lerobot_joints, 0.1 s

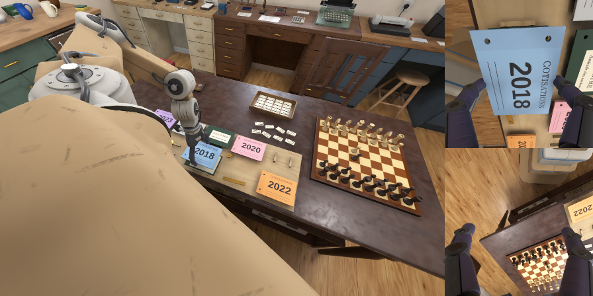R joints 131 37 -104 120 -84 33 81, 325 -247 351, 0 0 -100, 0 100 0, 126, tips 0 -74 146, 0 74 147. L joints 83 82 -117 133 -58 -22 -18, 204 387 82, 5 -9 -99, 87 49 0, 99, tips 0 59 146, 0 -56 147. Torso joints 540. Base. Head 52 56. Camera 61 57 637, 34 44 -83, 79 -62 0
{"right_j1.pos": 130.9, "right_j2.pos": 36.5, "right_j3.pos": -103.9, "right_j4.pos": 119.7, "right_j5.pos": -83.6, "right_j6.pos": 33.0, "right_j7.pos": 81.1, "right_grip.pos": 100, "right_thumb_x.pos": 0.0, "right_thumb_y.pos": -74.4, "right_thumb_z.pos": 146.1, "right_index_x.pos": 0.0, "right_index_y.pos": 73.7, "right_index_z.pos": 146.7, "left_j1.pos": 83.1, "left_j2.pos": 82.2, "left_j3.pos": -116.7, "left_j4.pos": 132.9, "left_j5.pos": -57.8, "left_j6.pos": -21.9, "left_j7.pos": -17.7, "left_grip.pos": 78, "left_thumb_x.pos": 0.0, "left_thumb_y.pos": 59.1, "left_thumb_z.pos": 146.4, "left_index_x.pos": 0.0, "left_index_y.pos": -56.4, "left_index_z.pos": 147.4, "t1.pos": 539.8, "forward.pos": 0.0, "left.pos": 0.0, "turn_left.pos": 0.0, "pan.pos": 52.0, "tilt.pos": 56.1}

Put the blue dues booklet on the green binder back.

{"right_j1.pos": 130.9, "right_j2.pos": 36.5, "right_j3.pos": -103.9, "right_j4.pos": 119.7, "right_j5.pos": -83.6, "right_j6.pos": 33.0, "right_j7.pos": 81.1, "right_grip.pos": 100, "right_thumb_x.pos": 0.0, "right_thumb_y.pos": -74.4, "right_thumb_z.pos": 146.1, "right_index_x.pos": 0.0, "right_index_y.pos": 73.6, "right_index_z.pos": 146.8, "left_j1.pos": 81.9, "left_j2.pos": 81.6, "left_j3.pos": -117.2, "left_j4.pos": 131.8, "left_j5.pos": -56.1, "left_j6.pos": -22.5, "left_j7.pos": -18.7, "left_grip.pos": 67, "left_thumb_x.pos": 0.0, "left_thumb_y.pos": 41.5, "left_thumb_z.pos": 147.1, "left_index_x.pos": 0.0, "left_index_y.pos": -30.1, "left_index_z.pos": 146.7, "t1.pos": 539.8, "forward.pos": 0.1, "left.pos": -0.1, "turn_left.pos": 0.0, "pan.pos": 51.9, "tilt.pos": 56.1}
